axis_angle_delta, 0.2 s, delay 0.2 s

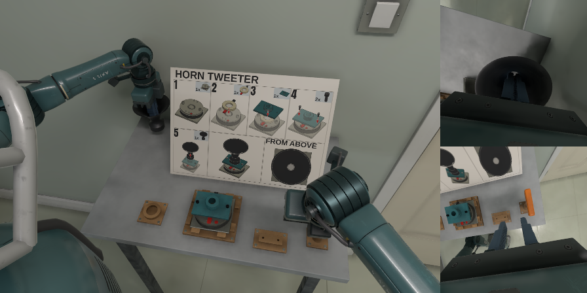R 399 -291 173, 36 9 -93, 25 -97 0, 30. L 613 217 93, 0 1 -100, 97 24 1, 4. Base. Camera 72 -273 709, 60 30 -74, 40 -91 -5

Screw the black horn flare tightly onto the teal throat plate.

right position: 0.0 0.0 0.0
left position: -7.5 -1.4 3.3; rotation: -0.04 0.06 -1.00 5.5; gripper: 1.2
base: 0.0 0.0 0.0
